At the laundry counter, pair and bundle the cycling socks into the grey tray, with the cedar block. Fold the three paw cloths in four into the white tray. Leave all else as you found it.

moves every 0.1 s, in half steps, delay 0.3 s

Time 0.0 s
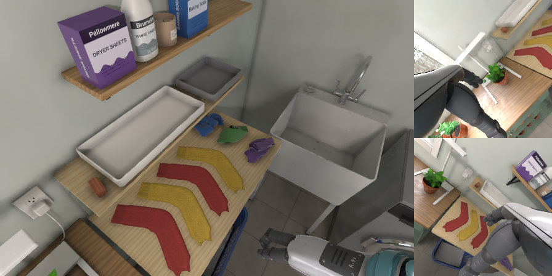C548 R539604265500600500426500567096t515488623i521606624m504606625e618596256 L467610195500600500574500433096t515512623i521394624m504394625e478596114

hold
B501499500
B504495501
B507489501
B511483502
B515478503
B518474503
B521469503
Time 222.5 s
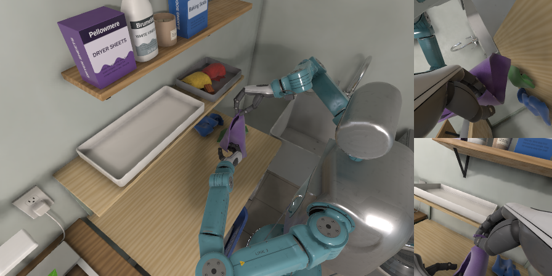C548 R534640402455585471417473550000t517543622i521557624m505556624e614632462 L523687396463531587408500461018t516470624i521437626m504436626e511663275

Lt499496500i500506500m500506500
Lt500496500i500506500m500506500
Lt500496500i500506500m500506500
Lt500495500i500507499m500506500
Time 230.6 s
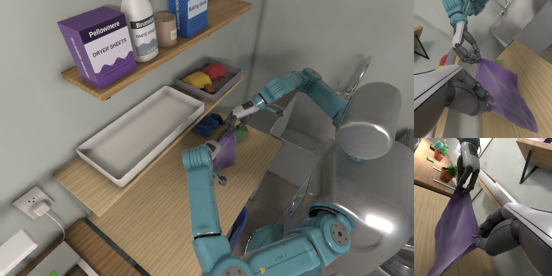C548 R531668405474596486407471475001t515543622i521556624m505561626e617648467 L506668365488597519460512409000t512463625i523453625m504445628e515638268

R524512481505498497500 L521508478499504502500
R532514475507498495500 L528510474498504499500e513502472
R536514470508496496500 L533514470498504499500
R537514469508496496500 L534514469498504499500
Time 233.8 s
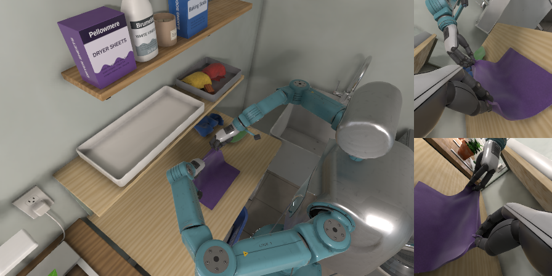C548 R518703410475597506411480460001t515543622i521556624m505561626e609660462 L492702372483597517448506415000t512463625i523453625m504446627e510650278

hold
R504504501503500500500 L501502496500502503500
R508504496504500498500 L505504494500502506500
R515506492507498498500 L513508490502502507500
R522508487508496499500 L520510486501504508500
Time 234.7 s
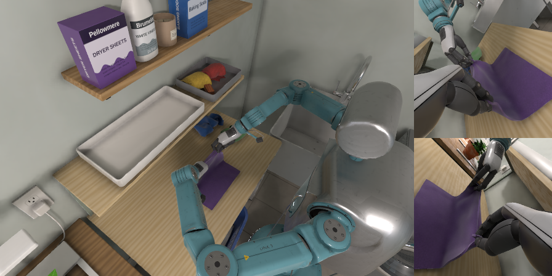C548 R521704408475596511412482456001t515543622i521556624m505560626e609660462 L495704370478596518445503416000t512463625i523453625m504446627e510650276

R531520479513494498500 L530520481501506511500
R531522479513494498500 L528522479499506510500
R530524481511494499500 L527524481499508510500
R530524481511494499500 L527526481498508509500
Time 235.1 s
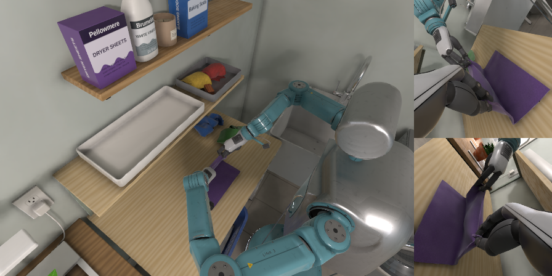C548 R528707403474595517414486451000t515543622i521556624m505560625e609661462 L501707365471594519442498419000t512463625i523453625m504446627e512650270

R530526481510496498500 L528526482498506509500
R528526482510496498500 L527526481499506510500
R527528484511494499500 L527528481498506509500e506502490
R527530484511494499500 L524530484498506509500
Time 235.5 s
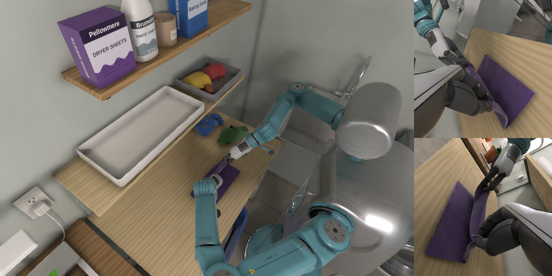C548 R534712399474593524417491445000t515543622i521556624m505560625e608663461 L507712361465592519438493422000t512462625i523453625m504447627e514651266

R526532485510496498500 L521530484498506509500
R523534485508496499500 L523532483498506509500
R519530487508496499500 L520530486499504507500
R519526490507498498500 L516526487499504504500
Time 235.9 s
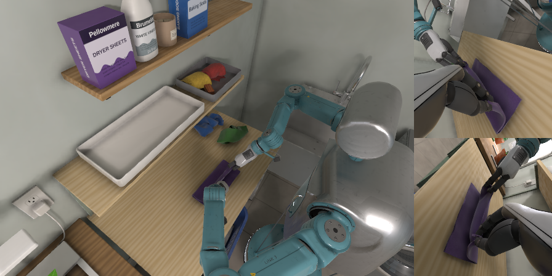C548 R539718395473592530419495441000t515543622i521556624m505560625e606666460 L512718358460590520435488425000t512462625i523453625m504447627e515652263

R514520493504498498500 L511518491499504504500
R508512496503498500500 L507512495
R506506500
L501502498
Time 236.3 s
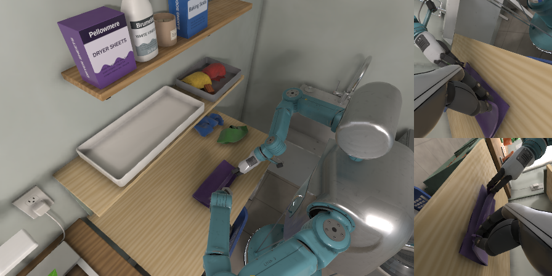C548 R543724393472590533421499439000t515543622i521556624m505560625e605669458 L516724355457588520434484427000t512462625i523453625m504447627e516654262

hold
R500502503
hold
R496498505500504500500 L497496503
R491492508498504499500 L492490506501500498500
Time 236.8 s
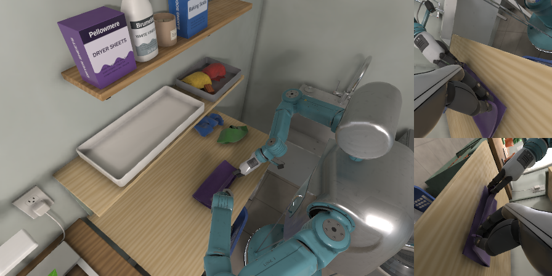C548 R544725392472590534422499438000t515543622i521556624m504560625e605670458 L516725354456588520433483427000t512462625i523453625m504447627e516655261

R484484513496504499500 L487482510501498496500
R480476517494506500500 L483476514500496494500
R476472519494508500500 L479472519501494493500
R473472519494508500500 L476468519502494494500
R470472519493506502500 L474470518502496494500
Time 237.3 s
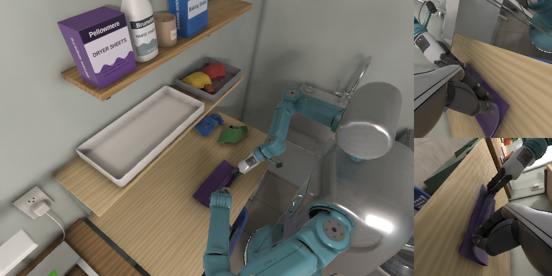C548 R542723393473590533421498439000t515543622i521556624m504560625e605669458 L515723355458588520434485427000t512462625i523453625m504447627e516654262

R471472522492506501500 L474472518502496494500
R469476524492506501500 L472474521502496494500
R468482525492506501500 L471480522501496493500e490488521
R465486526493506499500 L468486522502496494500e491490523
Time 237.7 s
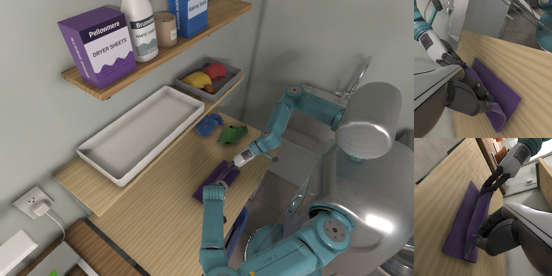C548 R536717397473592530418495443000t515543622i521556624m504560625e606666459 L510717359461590519436488424000t512462625i523453625m504447627e515652265

R465488526493506499500 L465488523502496494500
R465488526493506502500 L465488523502496494500
R464490527493506502500 L466488521502496494500
R464490527492504501500 L465488523502496494500
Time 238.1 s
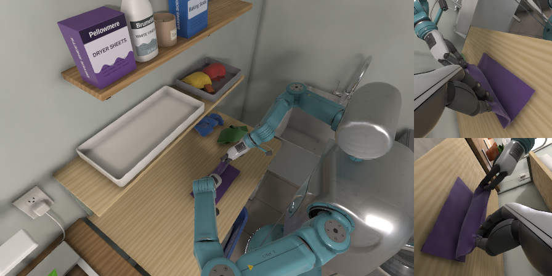C548 R530713402474593525416491446000t515543622i521556624m505560625e607663460 L504713364466592519438492422000t512462625i523453625m504447627e513650269

R468490525493504499500 L469490521501496496500
R477496517 L477496515
R491504508502500501500 L488506505500498503500
R505516497510496501500 L505516494501502508500
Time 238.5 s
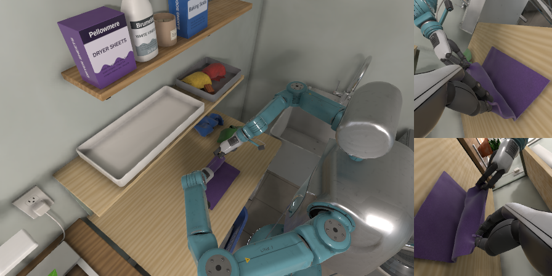C548 R522711407474594521415488449000t515543622i521556624m505560625e606662460 L497710368470593519440496420000t512462625i523453625m504447627e511651274

R518522489514494499500 L519522487500506513500
R526526482516494500500 L526526482501506514500
R530528481514494502500 L528526479500506513500e508498475
R531526479513494500500 L529528478500506513500e507496482
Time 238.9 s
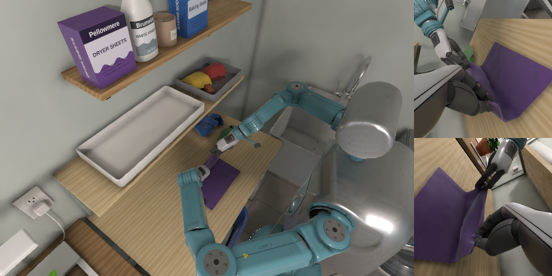C548 R520712408474594522415488448000t515543622i521556624m505560625e606662460 L495711370468593519440496420000t512462625i523453625m504447627e510651276

R531526479513494500500 L529526478500506513500e508502478
R531524479512494502500 L531526479499506510500e507504482
R531526479510494503500 L531526479499504510500e507506482
R532524480510494503500 L531524479498504512500
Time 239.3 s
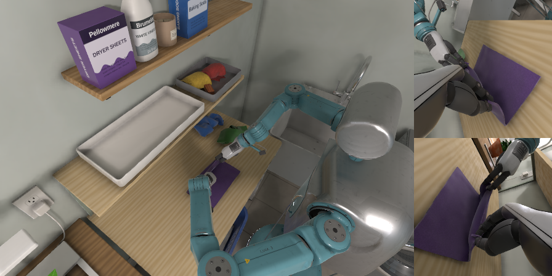C548 R525717404472591530418494443000t515543622i521556624m505560625e605664459 L500716366460589520437489423000t512462625i523453625m504447627e512651272

R531524479512494502500 L532526478498506512500
R531522479512494502500 L529524478498506512500
R530520481512494502500 L527522481498504512500
R522516487509496502500 L520516486498502509500
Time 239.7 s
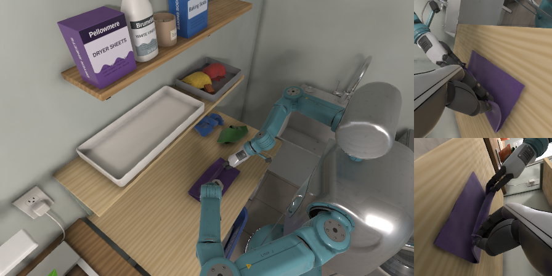C548 R532722400468588536421497439000t515543622i521556624m504560625e605668458 L506722362454586521436484425000t512462625i523453625m504447627e513652268

R513510490506498502500 L513510490499502504500
L507506495
R503502500
hold
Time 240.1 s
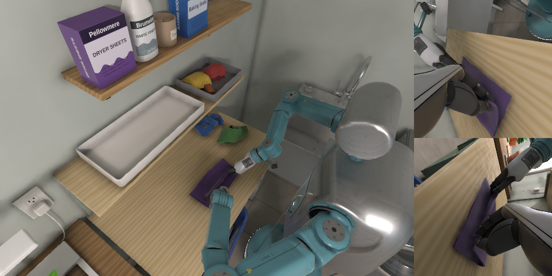C548 R538726396465584541424500436000t515543622i521556624m504560625e604671457 L511726358448582522435477428000t512462625i523453625m504447627e514655265

hold
R503500503t502512495 L497498497t505476491
R505500504t501507497i499495498m500495498 L497498495t504481493i497509496m500508496
R505500507t500495501i500503501m500501500 L495498493t504494497i498498499m500500497
R506500508t500490502i500505501m500501500 L494498492t503496499i499495501m500501498
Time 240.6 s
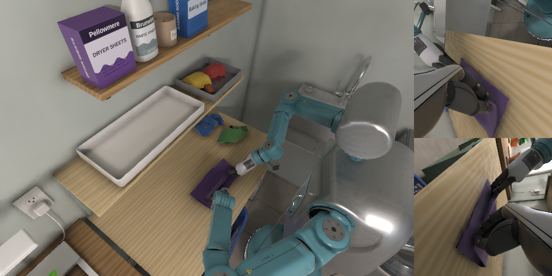C548 R539727396465584542424500435000t515543622i521556624m504560625e604672456 L512727357447582522434477428000t512462625i523453625m504447627e515655265

R508500506t500484502i500512502m500507500 L494498492t504503500i498489501m500495499
R509498505t500491502i500505501m500503500 L494496492t505501500i498493500m500498499
R509498505t500492501i500507501m500507500 L495494493t504507500i498488499m500492499
R507496504t500493500i500507500m500507500 L498494493t501511499i499488499m500489499
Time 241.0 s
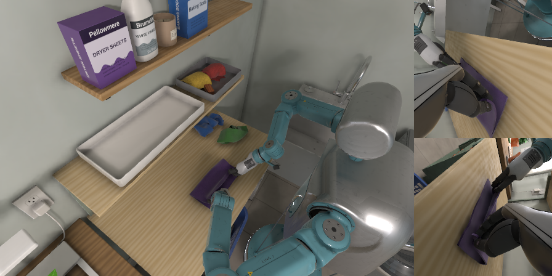C548 R540727397465584542424501435007t515538623i521558625m504562626e605672457 L511726356447582522434477428000t511462624i522449625m504445626e515655263

R506496502m500506500 L498496493t499514500i500487500m500487500
R504496501 L498496496
R503498500i500501500
L500498500i501499500
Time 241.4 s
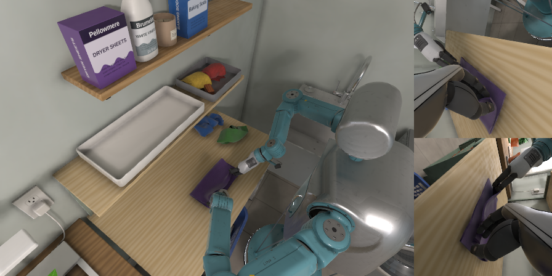C548 R542726398465583542424501435028t515526625i521568626m504569625e606671458 L510725355447582522434477428016t516468624i520436625m504437625e516655262

hold
hold
hold
R503498500 L501500498
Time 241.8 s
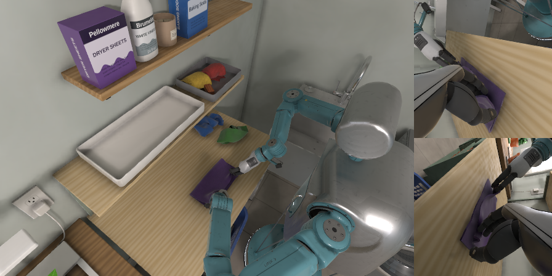C548 R542726398465584542424501435035t515522624i521572626m504572626e607671459 L510725354447582522434477428034t515478624i521428625m504429625e517654261

R506496500498500499500 L504500495498500499500
R510492501494502498500 L509500492497500495500
R513488500490504497500 L515498489499498492500
R516484500488504495500 L517498486498498490500
R518482500487506497500 L517498483496498489500
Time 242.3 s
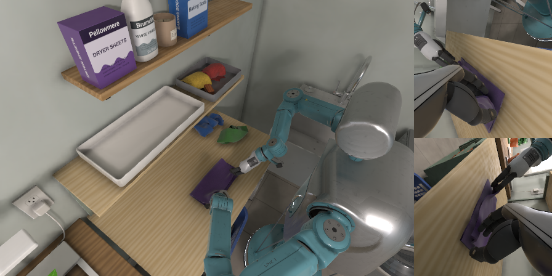C548 R543725398465584542424500435035t515522624i521572626m504572626e607671459 L511725353448583521434477428034t515478624i521429625m504429625e517654260

R519482503487508497500 L514496483498498487500
R518480507487508497500 L513492485498498487500
R514474514484510497500 L504486485496496486500
R513472524483512499500 L498480487497494485500t500503500i500497500m500497500
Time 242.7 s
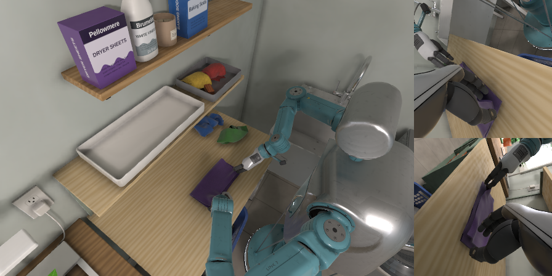C548 R547722398469588535421496439035t515522624i521572626m504572626e610669461 L515724350454587519434481428034t515478624i521429625m504429625e518654258

R512466532483514499500 L489472488497494485500t500508500i500492500m500491500
R511464536483516499500 L485468490497492485500t500512500i500488500m500488500
R509462539481518497500 L481464492497492485500
R508462541481518497500 L480464493497492485500
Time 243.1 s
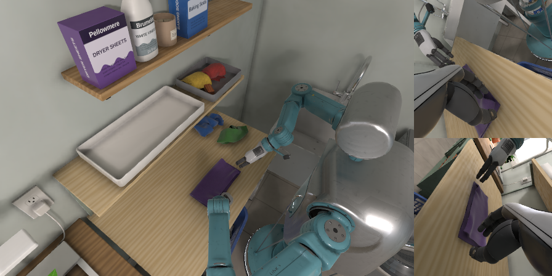C548 R550717401473593526416491446035t515522624i521572626m504572626e617667465 L516721347463592516434487426038t515479624i521427625m504427625e520653255

R508462541483516499500 L476464498497490485500
R506462539486514498500 L472464502497490485500e492484512
R502462541487514497500 L469462508497490485500
R500464540488514495500 L468464510499488486500
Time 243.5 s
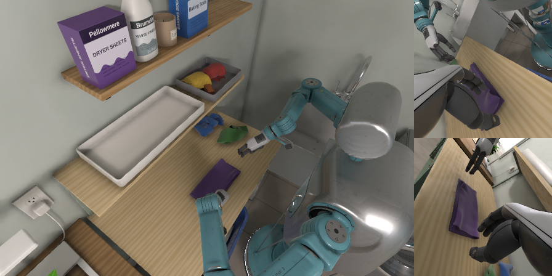C548 R552708409477596517410486459035t515522624i521572626m504572626e627663470 L512713345473596512438493422059t515490624i521416625m504416625e521652254

R499466536488512495500 L470468511498488487500
R498470530490510497500 L475472511498490490500
R499480523494506498500 L482478509498494493500
R500488516496504499500 L489486504498496496500
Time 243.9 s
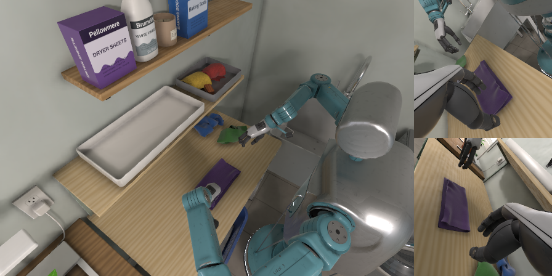C548 R553700417481598509406485470035t515522624i521572626m504572626e636658473 L506705346483598509444498417059t515490624i521416625m504416625e520649256

L494494500500498497500
hold
R500500500
hold
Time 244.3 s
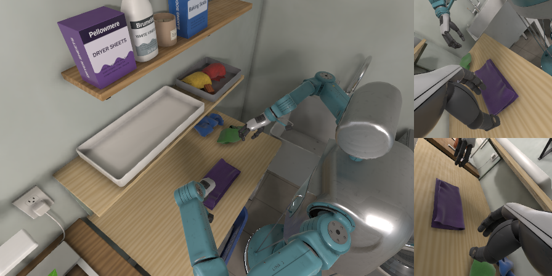C548 R553696422483598505404484475035t515522624i521572626m504572626e640656473 L502701348488599507447500415059t515490624i521416625m504416625e518648259

L499502502
L502504507
L505506512
L510510522498502499500
L514514533497502497500
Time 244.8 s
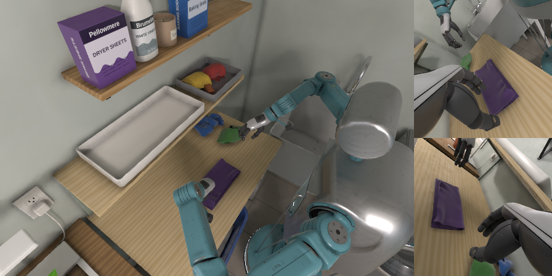C548 R553696422483598505404484475035t515522624i521572626m504572626e640656473 L502702348488599508447500415059t515490624i521416625m504416625e518648259

L516516543497502495500
L518520547497504495500e478494547
L520520548497504495500e480494548
L521520549497502495500e481498550
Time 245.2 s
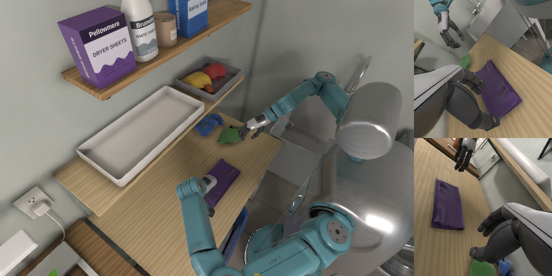C548 R553696422483598505404484475035t515522624i521572626m504572626e640656473 L505704353490599506447500416059t515490624i521416625m504416625e516647264

L521520549498502496500e483502551
L520522548498504496500e484504552
L520522548497502495500e487500552
L520522548497502495500
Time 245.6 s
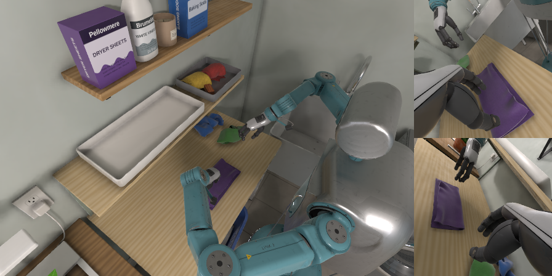C548 R553696422483598505404484475035t515522624i521572626m504572626e640656473 L509708364494600503445500417059t515490624i521416625m504416625e511647274

L518520547498504496500
L518522541498502496500
L512524532498502499500
L509526523498502499500
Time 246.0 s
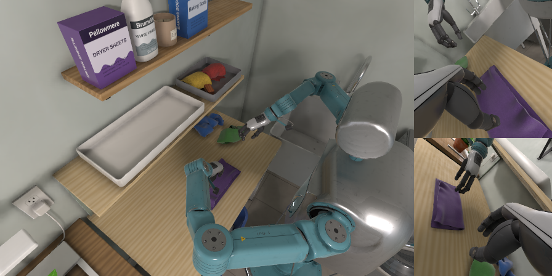C548 R553696422483598505404484475035t515522624i521572626m504572626e640656473 L514713374498600501443500418059t515490624i521416625m504416625e508647286

L505526515
L504530508
L500530506
L502530504
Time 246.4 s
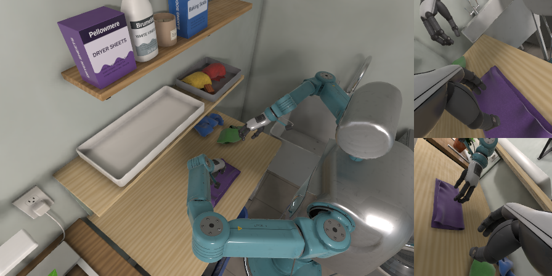C548 R553696422483598505404484475035t515522624i521572626m504572626e640656473 L516718381500600500441500419059t515490624i521416625m504416625e507650295

L503526505
L502522504
L500516503
L500510503e500498506
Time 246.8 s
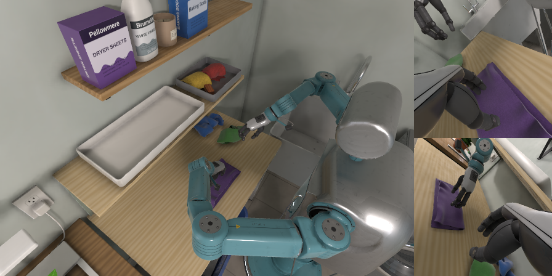C548 R553696422483598505405484475035t515522624i521572626m504572626e640656473 L517725382500600500441500419059t515490624i521416625m504416625e507654297

hold
hold
hold
R500500500
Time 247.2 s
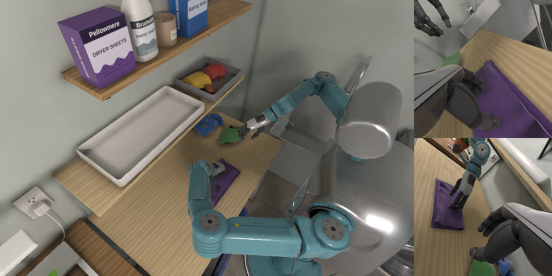C548 R553696422483598505405484475035t515522624i521572626m504572626e640656473 L517728383500600500441500419059t515490624i521416625m504416625e507655299

L500502500
L500504500
L500506500
L500506500
L500506500
L500506500
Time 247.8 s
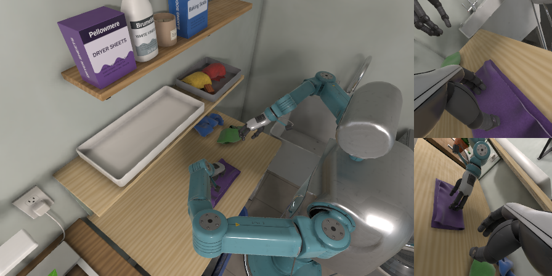C548 R553696422483598505405484475035t515522624i521572626m504572626e640656473 L517728383500600500441500419059t515490624i521416625m504416625e507655299

L500506500
hold
hold
L500504500t500497500i500502500m500502500
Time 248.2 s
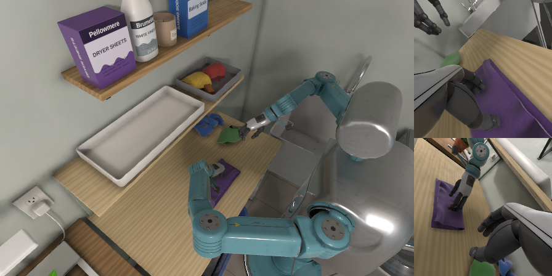C548 R553696422483598505405484475035t515522624i521572626m504572626e640656473 L517729383500600500441500419059t515490624i521416625m504416625e507656299

Lt500494500i500504500m500501500
Lt501489499i499506500m500503500
Lt501487499i499508500m500504500
L498506499t501486498i500509499m500505499
Lt500488498i500509499m500506499
Lt500493499m500505500
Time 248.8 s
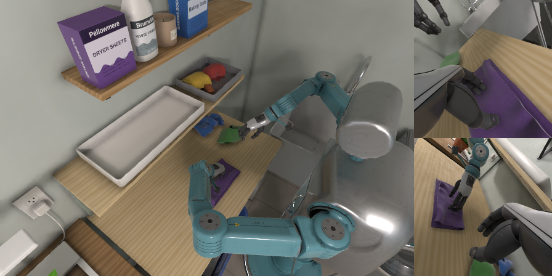C548 R553696422483598505404484475035t515522624i521572626m504572626e640656473 L517730383500600500441500419053t515486624i521419625m504418625e507656299

Lt500498500m500504500
Lt500499500i500503500m500503500
Lm500503500
Lt500499500i500503500
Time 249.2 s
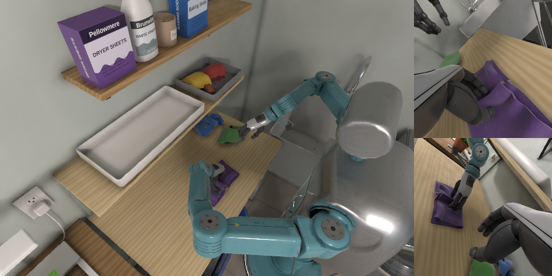C548 R553696422483598505405484475035t515522624i521572626m504572626e640656473 L517730383500600500441500419032t516472622i521427624m504424624e507657299

L500506497t500494499i500506499m500504500
Lt501489498i500509499m500505500
Lt501482495i500513497m500508499
Lt502483495i500512497m500507499
Lt502486496i499511497m500507499
Lt501488496i499511497m500506499
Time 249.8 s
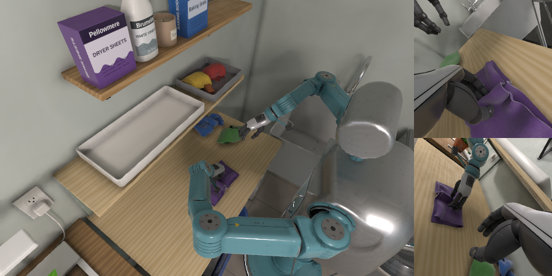C548 R553696422483598505405484475035t515522624i521572626m504572626e640656473 L517730383500600500441500419023t516469622i521433624m504429624e507657299

Lt501488496i499512497
Lt502487495i500513497m501505499
Lt502485494i500513496m501505499
Lt502484494i500514496m500506499
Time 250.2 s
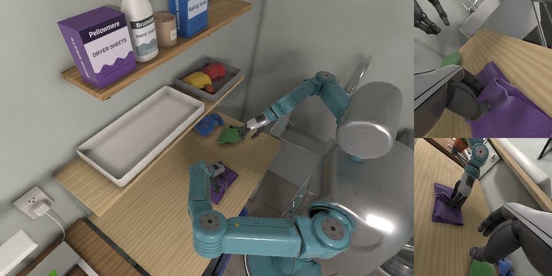C548 R553696422483598505405484475035t515522624i521572626m504572626e640656473 L517730383500600500441500419009t516461621i521437624m504436623e507657299

Li499514495
Lt502483493m500506498
L498506499t502482493i499515495m500506498
L498504499
hold
L498506499i500516495m501506498
Lt502481492
Lm501506498
